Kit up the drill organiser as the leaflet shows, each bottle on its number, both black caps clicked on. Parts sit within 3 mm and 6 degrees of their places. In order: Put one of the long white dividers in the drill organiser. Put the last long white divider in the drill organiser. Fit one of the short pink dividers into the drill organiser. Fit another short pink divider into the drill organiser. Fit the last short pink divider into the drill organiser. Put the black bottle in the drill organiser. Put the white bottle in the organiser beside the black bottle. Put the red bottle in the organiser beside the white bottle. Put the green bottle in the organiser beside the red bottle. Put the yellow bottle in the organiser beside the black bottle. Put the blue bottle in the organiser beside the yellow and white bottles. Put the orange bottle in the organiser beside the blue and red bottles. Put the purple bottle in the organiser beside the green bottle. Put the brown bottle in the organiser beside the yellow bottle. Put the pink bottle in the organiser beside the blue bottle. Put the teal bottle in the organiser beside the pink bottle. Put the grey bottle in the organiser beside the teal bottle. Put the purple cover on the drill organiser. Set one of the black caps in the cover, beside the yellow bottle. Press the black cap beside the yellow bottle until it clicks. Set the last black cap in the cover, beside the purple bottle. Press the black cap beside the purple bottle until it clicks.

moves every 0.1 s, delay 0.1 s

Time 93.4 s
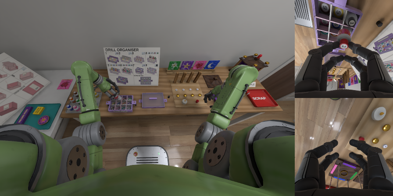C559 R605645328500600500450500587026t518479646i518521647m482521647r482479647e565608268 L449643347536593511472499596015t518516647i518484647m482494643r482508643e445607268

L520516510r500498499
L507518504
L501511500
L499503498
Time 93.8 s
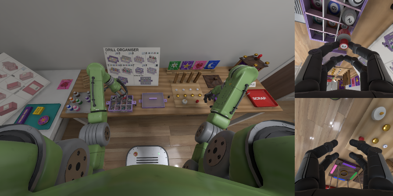C559 R605645328500600500450500587026t518479646i518521647m482521647r482479647e565608267 L459650350537592511472500596016t518515647i518484647m482494643r482508643e447611269

hold
hold
hold
hold
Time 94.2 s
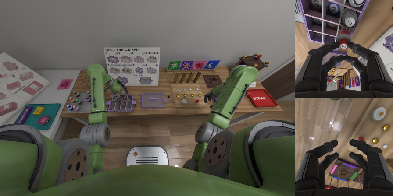C559 R605644328500600500450500587026t518479646i518521647m482521647r482479647e565608268 L459651350537592511472500596016t518515647i518484647m482494643r482508643e447612269

hold
L499500499
hold
L499499499
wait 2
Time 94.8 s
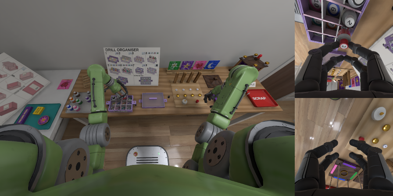C559 R605645328500600500450500587026t518479646i518521647m482521647r482479647e565608268 L459651350537592511472500596016t518515647i518484647m482494643r482508643e447612269

L500500499
L501501499
L501503499
L500504499
L499505499
L499505499
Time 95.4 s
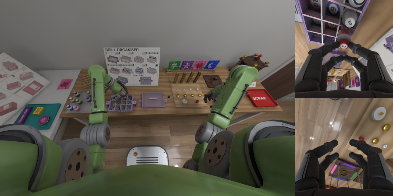C559 R605645328500600500450500587026t518479646i518521647m482521647r482479647e565608268 L460652350537592511472500596016t518515647i518484647m482494643r482508643e447613269

L499505499
L500505499
L500505499
L500505499
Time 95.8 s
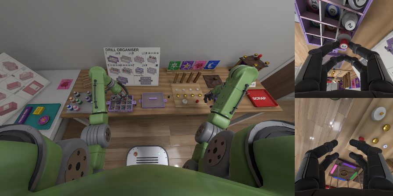C559 R605645328500600500450500587026t518479646i518521647m482521647r482479647e565608268 L459655350537592511472500596016t518515647i518484647m482494643r482508643e447614269

L499505499
L499505499
L500505499
L500505499
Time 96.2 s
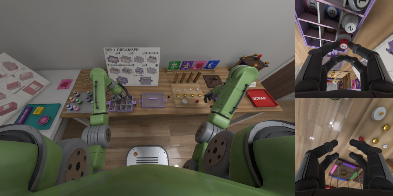C559 R605645328500600500450500587026t518479646i518521647m482521647r482479647e565608268 L459657350537592511472500596016t518515647i518484647m482494643r482508643e447615269

L500504499
L499504499
hold
L500501499
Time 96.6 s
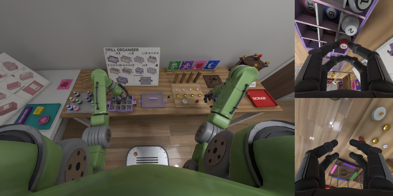C559 R605645328500600500450500587026t518479646i518521647m482521647r482479647e565608268 L459659350537592511472500596016t518515647i518484647m482494643r482508643e447616268

hold
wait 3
L500499499t500493498i500510497m500501500r500499500
Lt500498499i500504499
Lt500501500i500499500m500499500r500501500
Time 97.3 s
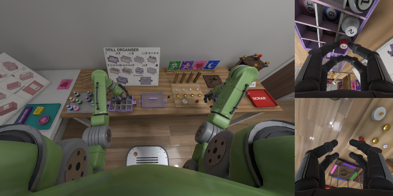C559 R605645328500600500450500587026t518479646i518521647m482521647r482479647e565608268 L459659350537592511472500596016t518516647i518484647m482494643r482508643e447616268

L499499499t500501500i500499500m500499500r500501500
Lt500501500i500498500m500498500r500502500
Lt500502500i500498500m500497500r500503500
Lt500505500i500495500m500492501r500507501
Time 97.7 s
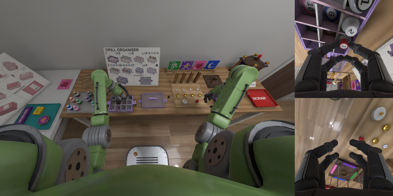C559 R605645328500600500450500587026t518479646i518521647m482521647r482479647e565608268 L459659350537592511472500596020t518518647i518482647m482493643r482509643e447616268

Li500496499m500490502r500509502
L500496499m500490503r500509503
L499488499m500492502
L491485499500500501500r500504501
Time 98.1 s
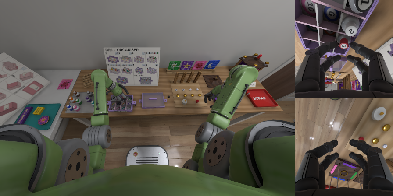C559 R605645328500600500450500587026t518479646i518521647m482521647r482479647e565608268 L459659350537592511472500596028t518522647i518478646m482484645r482517645e447616268

L475488498499500503500m500497501
L460492496498500504500r500502500
L449496496498500506500
L442498495498500508500
